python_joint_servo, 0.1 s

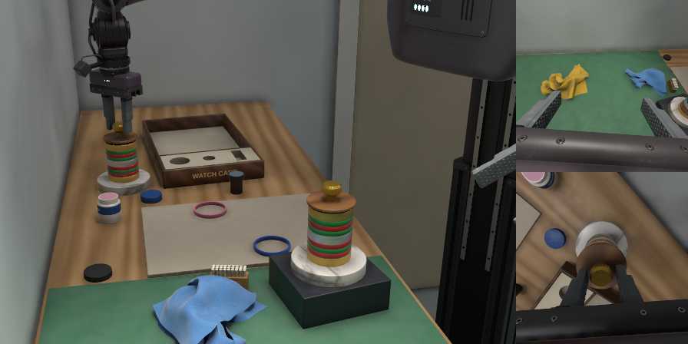R joints 62 77 -73 57 -78 1 -132, 404 -634 144, 0 0 -100, 36 -93 0, 38. L joints -20 47 43 122 -74 2 -123, 458 331 323, 67 -51 -54, -61 -79 -1, 110. Torso joints 822. Base. Camera 1018 642 587, -57 -73 -37, -79 62 0
right.servo_j([1.090, 1.346, -1.281, 0.993, -1.362, 0.013, -2.305])
right.gripper.move(0.038)
left.servo_j([-0.343, 0.818, 0.758, 2.133, -1.291, 0.038, -2.142])
left.gripper.move(0.110)
torso.move(0.822)
base.move(0.000, 0.000, 0.000)

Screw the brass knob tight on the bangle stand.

right.servo_j([1.090, 1.343, -1.281, 0.987, -1.363, 0.012, -2.312])
right.gripper.move(0.024)
